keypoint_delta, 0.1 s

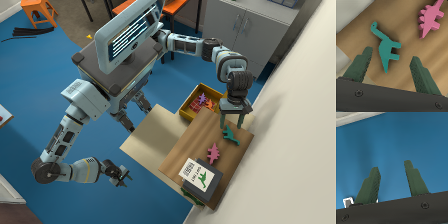R -294 1254 163, 35 90 -25, -60 1 -80, 40. L 242 757 325, -2 87 -49, -100 -1 2, 62. Base. Camera 1936, -3 89 46, 100 3 0

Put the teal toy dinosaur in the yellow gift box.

R500500500 L500516488499504505508504507 B500500500
